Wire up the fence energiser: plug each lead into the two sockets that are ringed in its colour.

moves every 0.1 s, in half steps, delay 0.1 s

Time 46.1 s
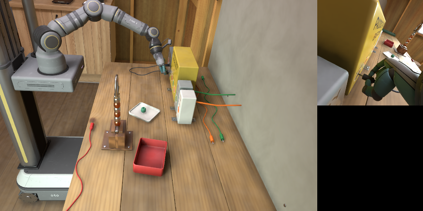C536 R522651529540592499497500400003t515527590i515548592m506538552e427586558

R488500498t502510496i502490494
R490498498t501506498i501493497
Rt501505498i501494497
hold
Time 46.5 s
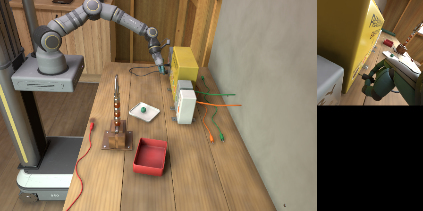C536 R520651529540592499497500400003t515527590i515548592m506538552e425585559

R498500498
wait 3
R500500498500496496500
R500500498500494490500
R498498498501490484500
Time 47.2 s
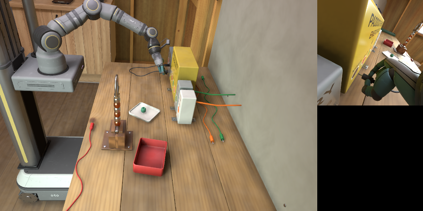C536 R520651529540592499498500400003t515527590i515548592m506538552e425584559

R498498498501488480500
R498498498503488480500
R498500498503490482500
hold
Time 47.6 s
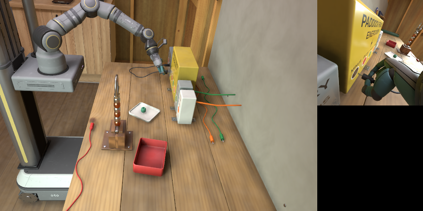C536 R520651529549587502504500400003t515527590i515548592m506538552e422582562

R500500500500496494500
hold
hold
hold
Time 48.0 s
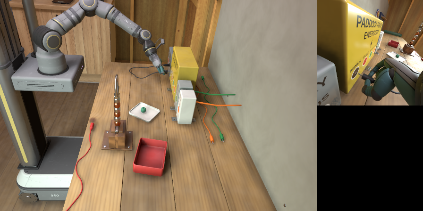C536 R520651529553585504507500400003t515527590i515548592m506538552e420581563

R502500498500498498500
R506500498500496496500
R510500498
R512500498
R512500498
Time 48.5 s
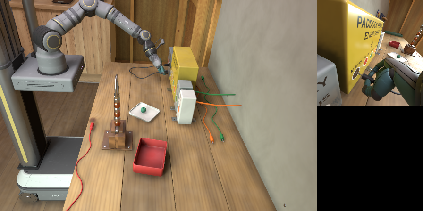C536 R521651529554584504508500400003t515527590i515548592m506538552e420582563

R512500498
hold
hold
hold
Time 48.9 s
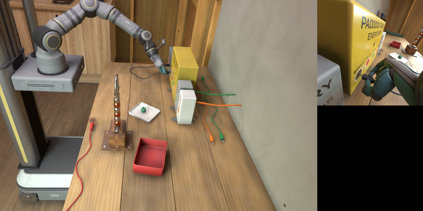C536 R523651529554584505508500400003t515527590i515548592m506538552e421583563

hold
R508498500t502510496i502490494m500500501
R512498502t502515493i503486491
R516498503t503517491i504484489
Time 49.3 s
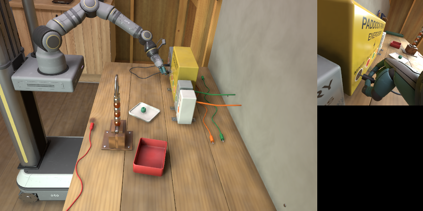C536 R523651530555584505509500400003t515527590i515548592m506538552e421583563

R518498503t503519490i504482487
R520498503t503520489i504481486
R522500505
R524500505m500500499
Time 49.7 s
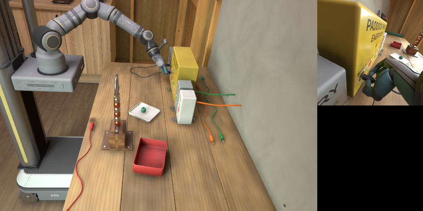C536 R525651530554584504508500400003t513527590i515548592m506538553e423584562

R524500505
hold
hold
R516500503
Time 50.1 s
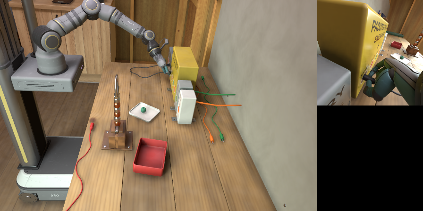C536 R526651530554584504508500400003t512528590i515548592m506538552e424585561

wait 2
R508500500t505517491i504483488
R502500498t505515492i503484489
R496502498t505514493i503485491
R490502496t503510496i502489494
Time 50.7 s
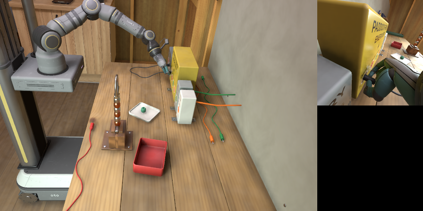C536 R526651530555584504508500400003t511528590i515548592m506538552e424585561

R490500496t501504499i501496498
Rt499500500i500501500
Rt499499500
Rt498498499i499502499
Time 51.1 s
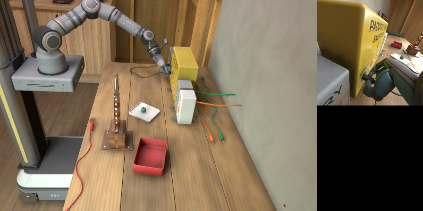C536 R526651530555583505509500400004t512527590i516549593m506538552e423584562

Rt498498499i499503499
Rt499495499i499507499m500500502
Rt501495501i499506500m500499505
Rt503496501
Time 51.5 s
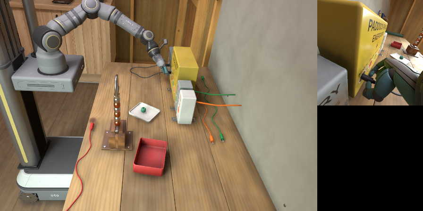C536 R525651530555584505508500400009t511524590i515552592m506538553e423584562

Rt503500501i500501500m500500505
Rt502503500m500500505
Rt501503500
Rm500499503
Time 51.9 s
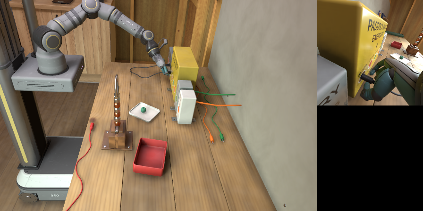C536 R525651530555584505508500400013t514521591i514556592m506537559e423584562

hold
Rm500500501
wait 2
R486482497t500497500i500502500
R470464493500498502500
R435442481502494504500
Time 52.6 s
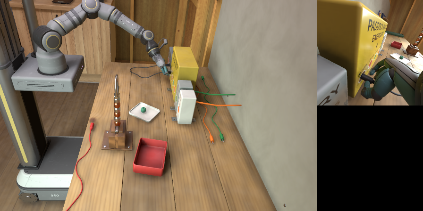C536 R525651530555584505508500400011t514523591i514556592m506537562e422583562

R405432462502488512500
R395428428505476526500
R402430396507462538500
R413438369508450540500
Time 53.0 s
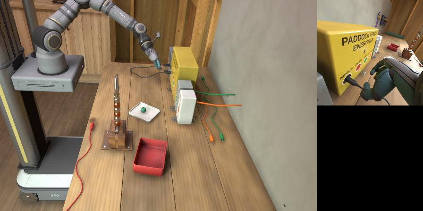C536 R512641526550586508514501401014t514521591i514558592m506537562e412570559

R418448355509444536500
R418460351509442526500
R416470349509442518500
R416482349512444510500
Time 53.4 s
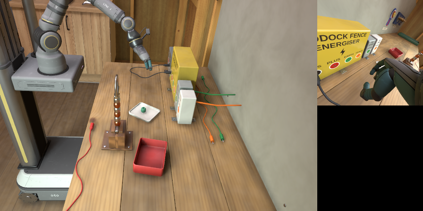C536 R498633505527593524540512409014t514520591i514558592m506537562e403554535

R416488347514444507500
R416494345516444505500
R416496345516444503500
R416502345516444501500
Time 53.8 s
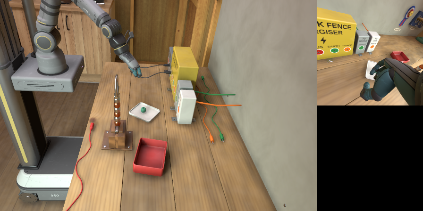C536 R483630482512592537564521426014t514520591i514558592m506537562e398551520

R416508345514444499500
R416522347512442494500
R416534351512440488500
R418552355511440482500
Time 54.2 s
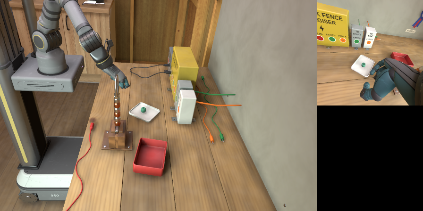C536 R469631458499589546583526450014t514520591i514558592m506537562e404556506

R419566361511440474500
R423582369511442468500
R429592381513444462500
R442584406513454464500
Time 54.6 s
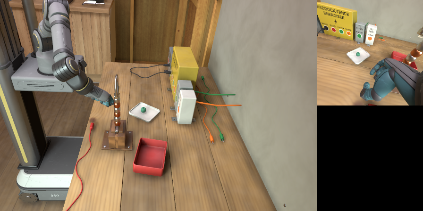C536 R456640435493586550597518482014t514520591i514558592m506537562e408571484

R457568432511466470500
R473540463
R489520484
hold
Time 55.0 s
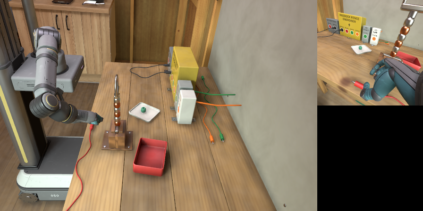C536 R447652423497584554600501504014t514520591i514558592m506537562e403594467

hold
R502500500500500500500
hold
hold
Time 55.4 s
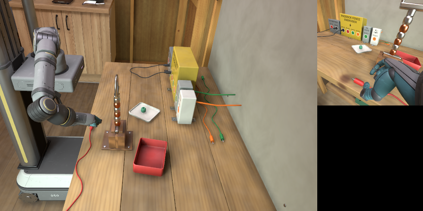C536 R447653422497584554600500505014t514520591i514558592m506537562e402596466

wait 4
R502498504
hold
hold
hold
